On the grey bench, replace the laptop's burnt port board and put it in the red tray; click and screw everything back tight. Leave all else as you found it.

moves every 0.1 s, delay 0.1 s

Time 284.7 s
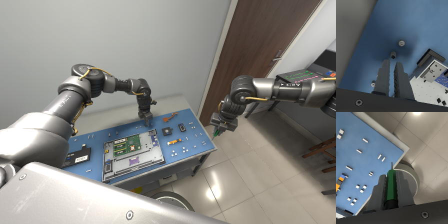C548 R568634331500600500592500462016e615542300 L464663369494600496559500420009e425560343 E514548

hold
hold
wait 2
L500503500
L500505499
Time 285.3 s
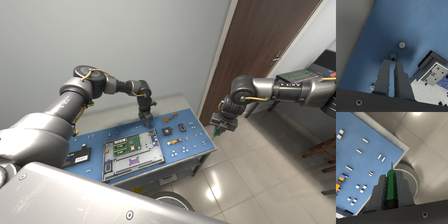C548 R568634331500600500592500462016e615542300 L463665369494600496559500419009e425562343 E514548

L500505499
L500504500
L500503500
L500502499
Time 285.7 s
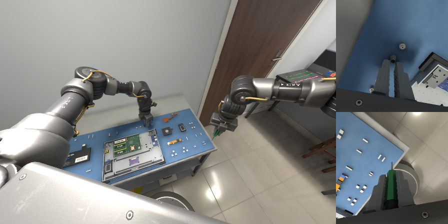C548 R568634331500600500592500462016e615542300 L463667369494600496559500419009e426563343 E514548

hold
L500501500500500500497
hold
hold
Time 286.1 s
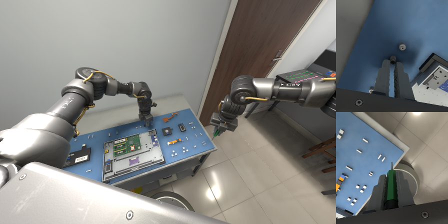C548 R568634331500600500592500462016e615542300 L463668369494600496559500419009e426563343 E514548

hold
hold
hold
L500500500500500500497
hold
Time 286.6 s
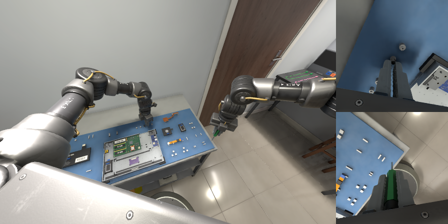C548 R568634331500600500592500462016e615542300 L463668369494600496559500419005e426563343 E514548

hold
L500497500500500500505
L500495500
L500491500
L501488498
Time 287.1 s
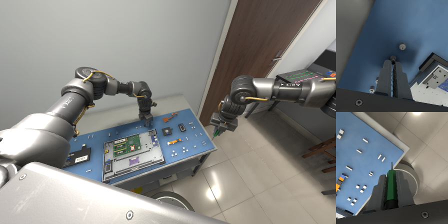C548 R568634331500600500592500462016e615542300 L463667369494600496559500419005e426563343 E514548

L507486489498500499500
L514488478496500497500
L521493467495500496500
L524498460494499496500
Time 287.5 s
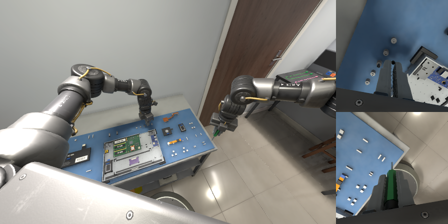C548 R568634331500600500592500462016e615542300 L466662364496600494559497419005e424560343 E514548

L522502464494500497500
L517505472495500497500
L510508485
L504510495
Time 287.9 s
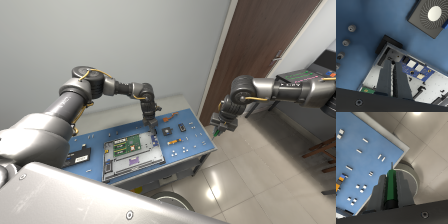C548 R568634331500600500592500462016e615542300 L476662349501599486559488420005e425563343 E514548

L500507499
hold
L500500500
hold
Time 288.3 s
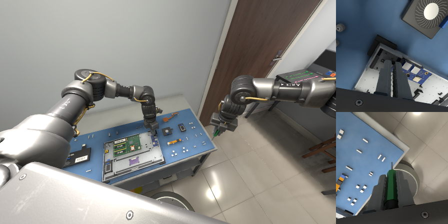C548 R568634331500600500592500462016e615542300 L476665349502599486559487420005e425565343 E514548

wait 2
L500500500500500500507
L500501500
L500502500
L500503500
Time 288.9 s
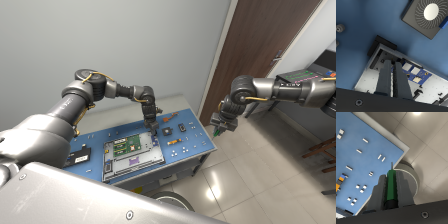C548 R568634331500600500592500462016e615542300 L476665349502599486559487420005e425565343 E514548

hold
L500502500
L500503500
L500503500
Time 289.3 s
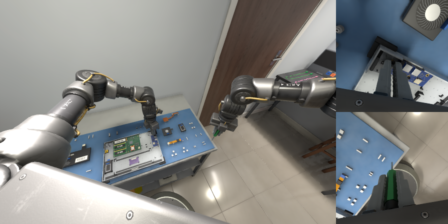C548 R568634331500600500592500462016e615542300 L476666349502599486559488420005e426565343 E514548

L500502500500500500507
L500500500500500500507
hold
hold
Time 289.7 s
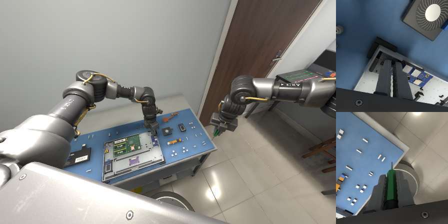C548 R568634331500600500592500462016e615542300 L476666349502599486559487420005e426566343 E514548

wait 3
L499500500500500500510
L499500500500500500504
hold
hold
